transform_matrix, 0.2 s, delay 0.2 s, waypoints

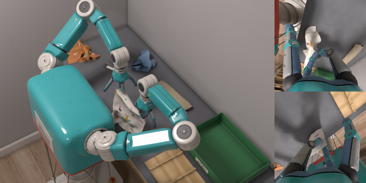R 316 -164 187, -3 0 -100, -100 -2 3, 0, tips 0 -4 126, 75 0 122, 0 8 128, -76 0 122. L 312 43 189, -1 -1 -100, 32 95 -1, 0, tips 0 -1 121, 83 0 119, 0 -14 122, -75 0 122. Base. Camera -270 -937 1484, 37 53 -76, 83 -55 2
right matrix: 0.015 -0.999 -0.033 0.316 -1.000 -0.015 -0.004 -0.164 0.003 0.033 -0.999 0.187; gripper: 0.000; thumb: 0.000 -0.004 0.126; index: 0.075 0.000 0.122; middle: 0.000 0.008 0.128; ring: -0.076 0.000 0.122
left matrix: -0.947 0.322 -0.007 0.312 0.322 0.947 -0.009 0.043 0.004 -0.011 -1.000 0.189; gripper: 0.000; thumb: 0.000 -0.001 0.121; index: 0.083 0.000 0.119; middle: 0.000 -0.014 0.122; ring: -0.075 0.000 0.122
base: 0.000 0.000 0.000

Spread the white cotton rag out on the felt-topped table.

right matrix: 0.015 -0.995 -0.096 0.352 -1.000 -0.015 -0.003 -0.164 0.002 0.096 -0.995 0.157; thumb: 0.000 0.019 0.110; middle: 0.000 -0.026 0.105
left matrix: -0.946 0.325 -0.001 0.340 0.325 0.946 -0.008 0.048 -0.001 -0.008 -1.000 0.149; thumb: 0.000 -0.014 0.111; index: 0.085 0.000 0.117; middle: 0.000 0.008 0.109; ring: -0.076 0.000 0.122
base: 0.000 0.000 -0.001
